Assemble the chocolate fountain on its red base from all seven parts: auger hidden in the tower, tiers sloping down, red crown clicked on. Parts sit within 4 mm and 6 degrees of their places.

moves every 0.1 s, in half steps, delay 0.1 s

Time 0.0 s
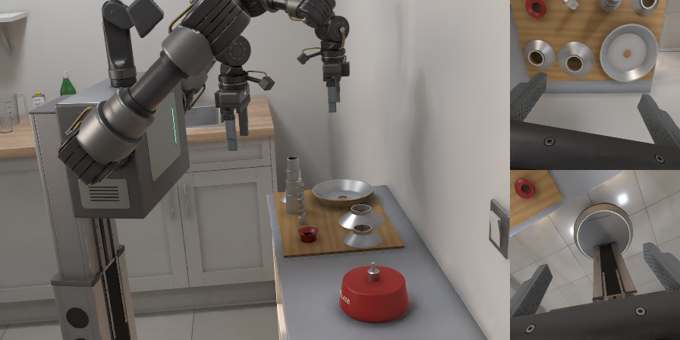C519 R481610629500600500479500402110e477533566 L547613713500600500520500598110e493534745

hold
R500494500 L500494500
R500482500e500482500 L500482500e500482500
R498464500e500464500 L498464500e500464500
R498452500e498454500 L498452498e498454500
R498450500e496454500 L498448500e498454498
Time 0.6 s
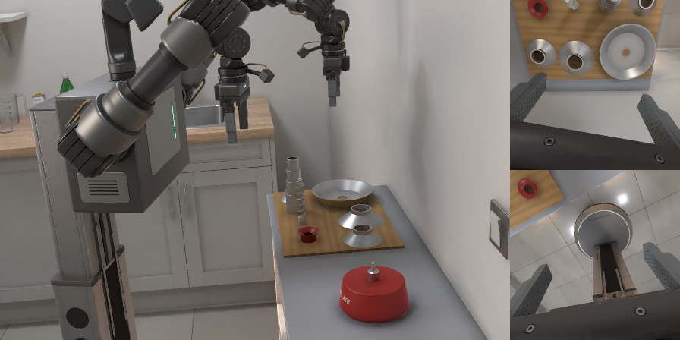C519 R481605629500600500479500402110e477529566 L547608713500600500520500598110e493530745

R498454500e498456500 L500452500e498456498
R500458500e500458500 L500458500e500458500
R502460500e502460500 L500462500e502460500
R502470500e506466501 L500470500e504464504
R500486500e506480501 Le504480504
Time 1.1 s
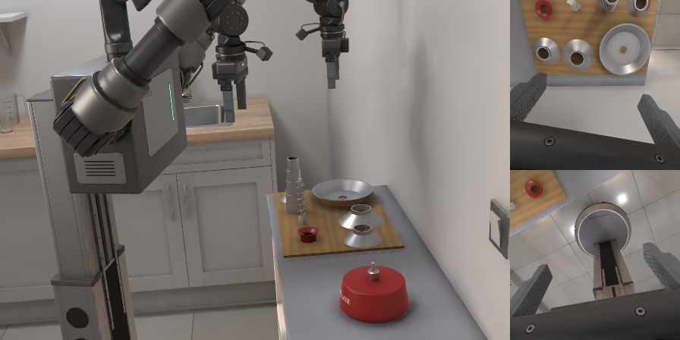C519 R481593629500600500479500402110e477517566 L547596713500600500520500598110e493518745

hold
hold
hold
hold
B499500499
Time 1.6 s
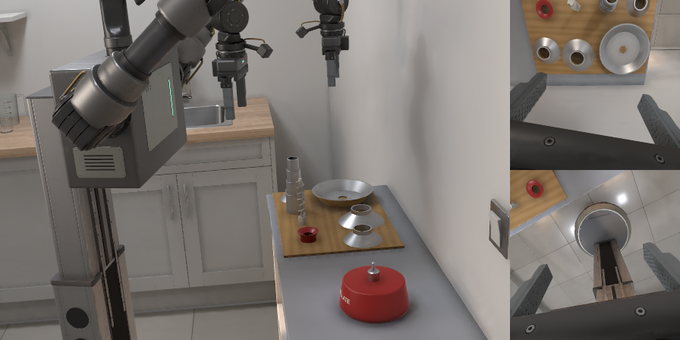C519 R481592629500600500479500402110e477514566 L547595713500600500520500598110e493516745

B490500490
B475501475
R490498497 L492496497 B461501459
L484490495 B453502452
B454502453
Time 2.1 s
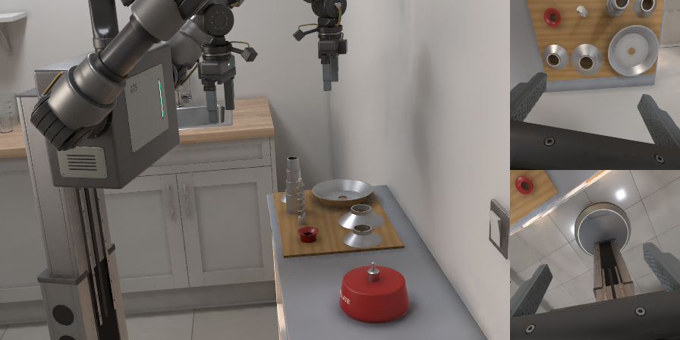C519 R465592624499600500469500405110e454514562 L540596701499600500530500595110e489516739

B464501463
B480501481
R524506505 L522512507
hold
hold
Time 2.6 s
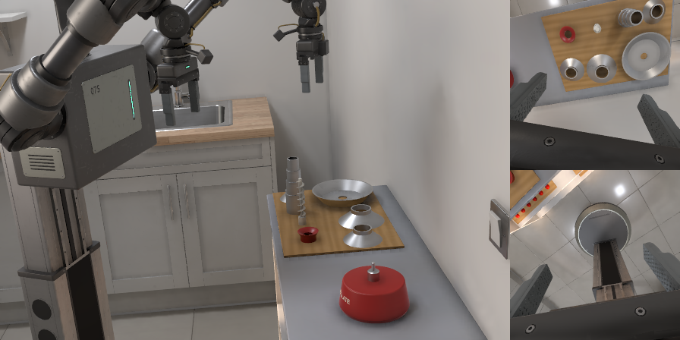C519 R454592623500600500463500407110e439514562 L533595694500600500537500593110e486516735

hold
hold
hold
hold
hold
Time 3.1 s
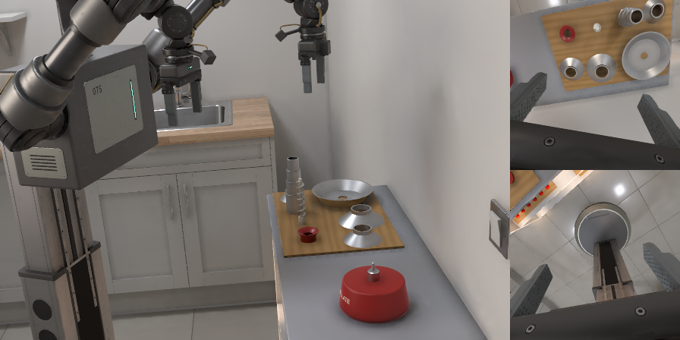C519 R452592622500600500463501407110e439514562 L532594693500600500537500593110e486516735

hold
R502500500 L502502500
hold
L494494500
L498492508500500498500
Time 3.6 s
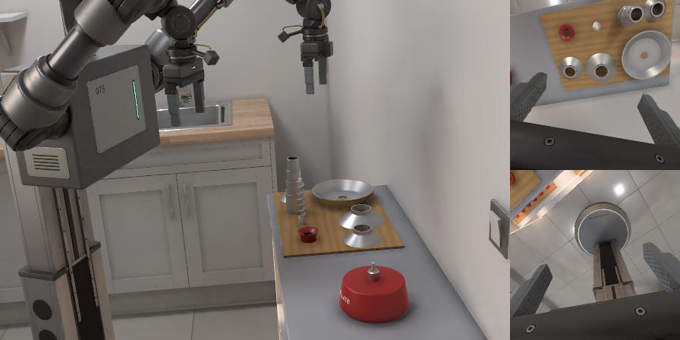C519 R453592623500600500463500407110e439514562 L533595694500600500537500593110e486516735

L507490518500502498500
L510486527500504496500
L510480537500504494500
L507476546500504492500
L505470554498504492500e468486530
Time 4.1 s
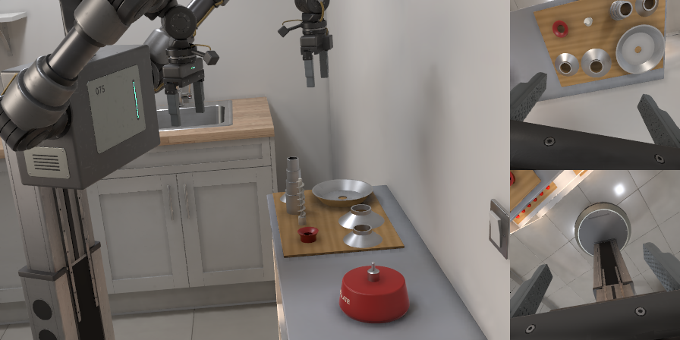C519 R454592623500600500463500407110e439514562 L535591701504600500540499592110e483515738

L506466560498504492500
L506466570499506490500
L505468578499508490500
L501468584497508490500e453492547
L497468590497510488500e447494549
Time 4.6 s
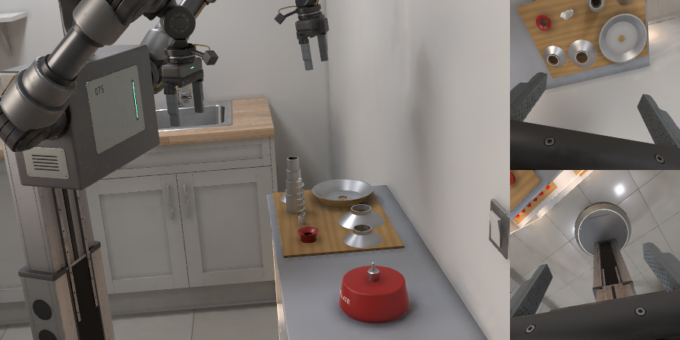C519 R453592623500600500463500407110e439514562 L536583719512599497545497589110e474513749

L490470595497512488500e443502555
L484476599497512488500e443508557
L482482601497512488500e441514560
L478490599495514488500e443522559
L474500598495518490500e443530559
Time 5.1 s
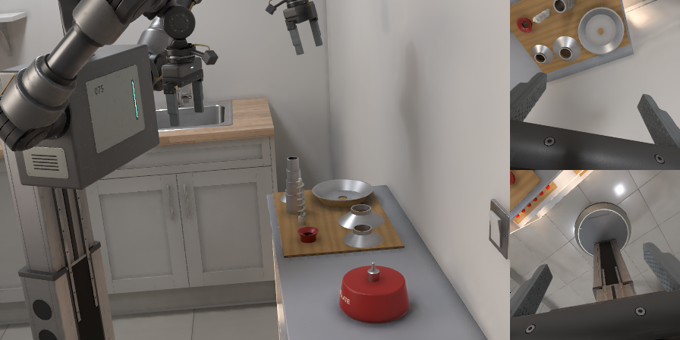C519 R453592623500600500463500407110e439514562 L533576745522597491554495584110e458514764

L471510594495520488500e445538559
L469520590495522488500e447546559
L467532580493524488500e451552557
L468542570493526488500e457556553
L473550560493528488500e465564548
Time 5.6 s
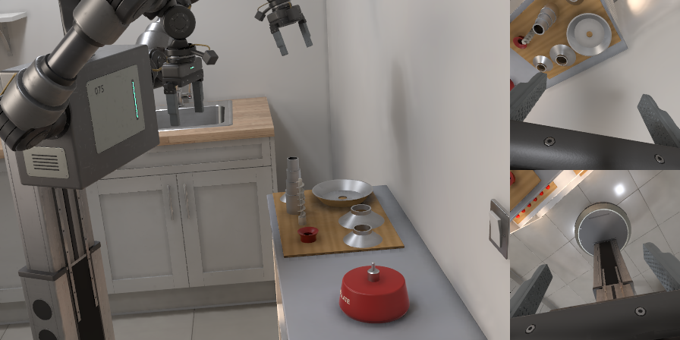C519 R453592623500600500463500407110e439514562 L525582769530593479570494571110e444525781

L479556549495530488500e472566542
L482564537495534486500e478572539
L487568523495536484500e486576535
L492570508495540484500e496576528
L500568498495542482500e505572522
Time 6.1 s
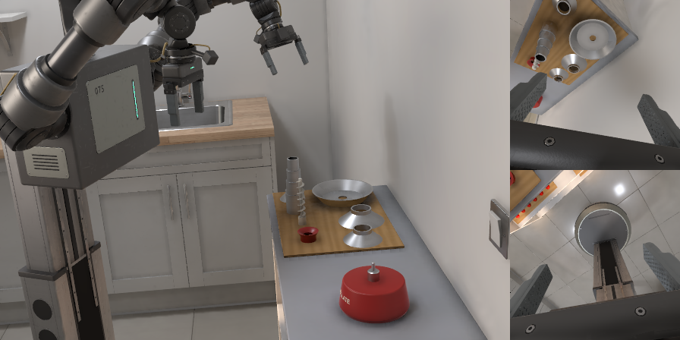C519 R453592623500600500463500407110e439514562 L520600779533587462589486544110e437548794

L505566486497542482500e511570517
L511562475499542480500e521568511
L516556467499544478500e522562507
L520552461499546478500e530556502
L523544457501546476500e536552498
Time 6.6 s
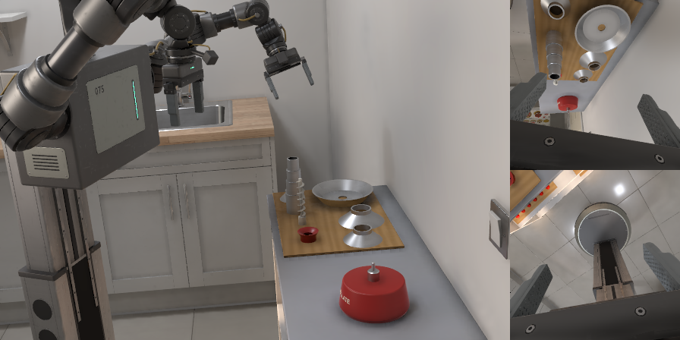C519 R453592623500600500463500407110e439514562 L524617772530579447595468506110e442566796

L525536454503544476500e538542494
L527528452505544476500e540532494
L529522452506544474500e543528489
L529514452506542474500e541520488
L527508454506540474500e539514486
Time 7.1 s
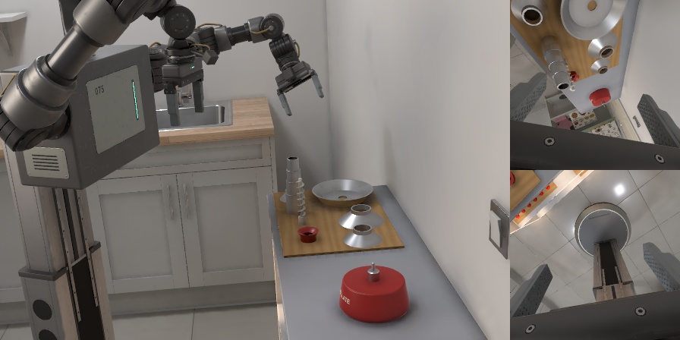C519 R453592623500600500463500407110e439514562 L531624760524575439579448468110e453574794

L526504458507538476500e537508486
L526500462507536476500e537504484
L522498465507534478500
L520492469509530479500
L518490473509526479500
